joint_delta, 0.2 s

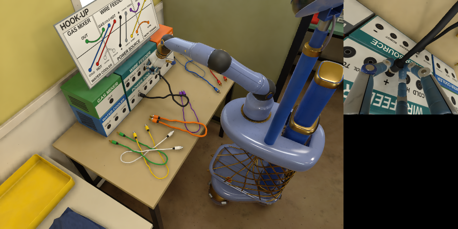R joints -52 46 -68 88 -120 -51 57, 670 99 1007, 48 5 -88, -8 100 1, 13, tips 0 -24 150, 5 9 147, -5 8 146. Torso joints 500. Base. Camera -34 956 1911, 36 -53 -76, -85 -52 -4

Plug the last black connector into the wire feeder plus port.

R501500500497498496501529t500542474i466469457m533476465 B500500500
